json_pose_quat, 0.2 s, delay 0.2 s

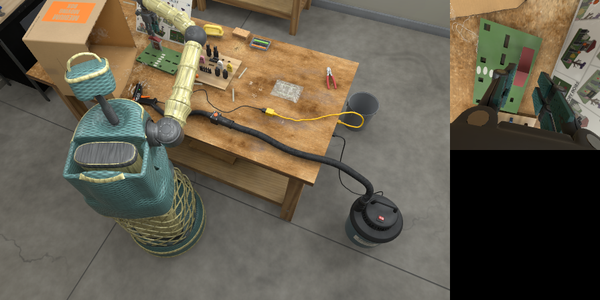R 909 -14 1043, 0 0 -100, 89 -46 0, 40. Base. Camera -813 -591 2486, 50 6 -86, 2 -100 -6
{"arm": {"position": [0.909, -0.014, 1.043], "rotation": [0.001, -0.854, -0.520, -0.002], "gripper": 0.040}, "base": [0.000, 0.000, 0.000]}

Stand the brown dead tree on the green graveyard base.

{"arm": {"position": [0.895, -0.102, 1.054], "rotation": [0.000, -0.850, -0.527, 0.001], "gripper": 0.036}, "base": [0.000, 0.000, 0.001]}
